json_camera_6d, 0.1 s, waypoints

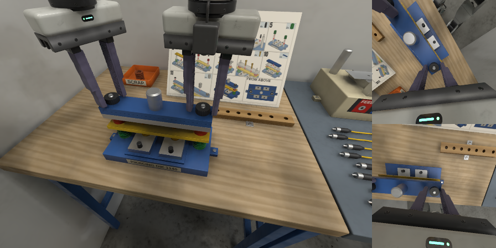R 35 -38 333, 0 71 70, 97 17 -18, 42. L -170 -65 360, 0 72 70, -60 56 -57, 42. Base. Head -3 45. Camera 365, 0 -71 -70
{"right": {"position": [0.035, -0.038, 0.333], "rotation": [0.246, -0.682, 0.689, 0.969, 0.172, -0.175], "gripper": 0.042}, "left": {"position": [-0.170, -0.065, 0.360], "rotation": [0.803, 0.416, -0.426, -0.595, 0.562, -0.574], "gripper": 0.042}, "base": [0.000, 0.000, 0.000], "head": [-0.059, 0.780]}

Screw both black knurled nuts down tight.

{"right": {"position": [0.035, -0.038, 0.333], "rotation": [-0.598, -0.564, 0.570, 0.801, -0.421, 0.425], "gripper": 0.042}, "left": {"position": [-0.170, -0.064, 0.360], "rotation": [0.969, -0.177, 0.173, 0.247, 0.678, -0.692], "gripper": 0.042}, "base": [0.000, 0.000, 0.000], "head": [-0.051, 0.779]}
